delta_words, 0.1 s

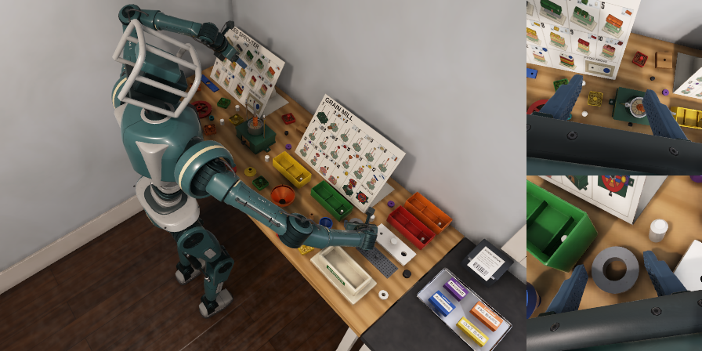R 361 1347 791, 7 71 70, 99 0 -11, 72. L -109 1005 1364, 44 82 35, 62 0 -78, 78. Base. Camera 1371, 0 79 61, 100 0 0

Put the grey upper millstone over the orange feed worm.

R right 0 close 35
